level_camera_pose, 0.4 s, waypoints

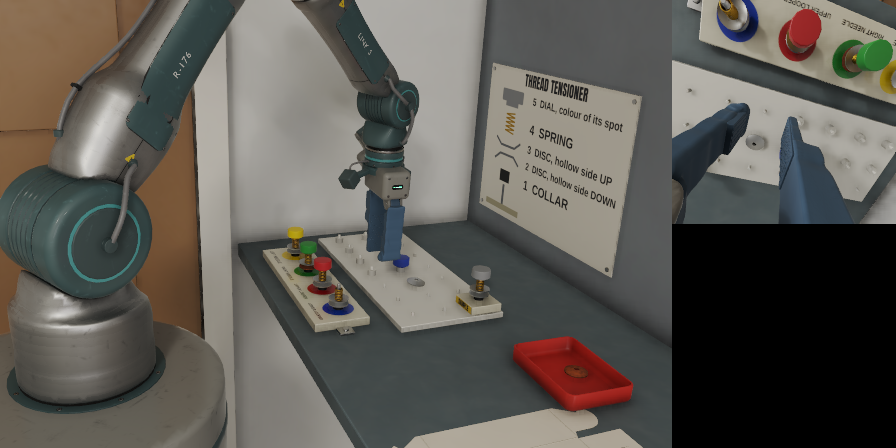R 82 439 1140, -2 100 4, -35 -4 94, 40. Base. Camera 517, 1 33 94, 100 -2 0
R520610535498600504465496594040 B500500500

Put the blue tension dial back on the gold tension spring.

R530613550500600500465500594040
